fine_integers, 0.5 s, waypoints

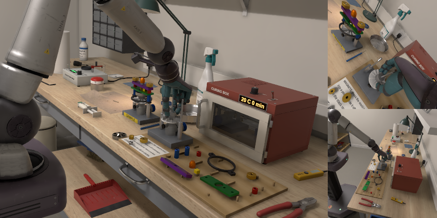R 569 117 108, 0 0 -100, 93 36 0, 34, tips 15 23 124, 23 72 126, 6 71 125, -10 41 59, -22 41 54. Base. Camera -97 -702 456, 58 75 -31, 80 -59 7
56925,11657,10791,-17719,-25919,-18,3373,1489,2283,12395,2293,7173,12560,597,7138,12520,-989,4146,5892,-2198,4055,5366,0,0,0

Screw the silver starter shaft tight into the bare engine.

56915,11656,10761,-13673,-28256,59,3394,1500,2190,12395,2314,7111,12555,593,7098,12578,-984,4103,6521,-2170,3977,5799,-3,3,4
